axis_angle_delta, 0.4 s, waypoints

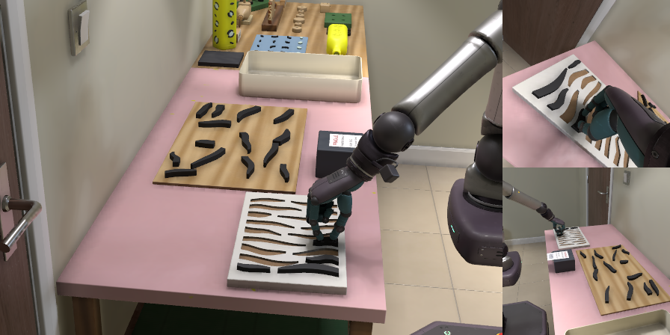R 430 299 41, 1 1 -100, 98 20 1, 3, tips 15 33 124, 16 60 125, 6 44 75, -10 40 66, -21 39 59. Base. Camera 428 1575 774, 11 -90 -42, -99 -13 2

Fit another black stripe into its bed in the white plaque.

position: -0.2 -0.2 -0.7; rotation: -0.70 0.62 -0.36 0.8; gripper: 0.7; thumb: 0.0 -0.3 0.1; index: -0.1 0.5 0.1; middle: 0.1 0.0 0.0; ring: 0.0 0.0 0.0; little: 0.0 0.0 0.0
base: 0.0 0.0 0.0
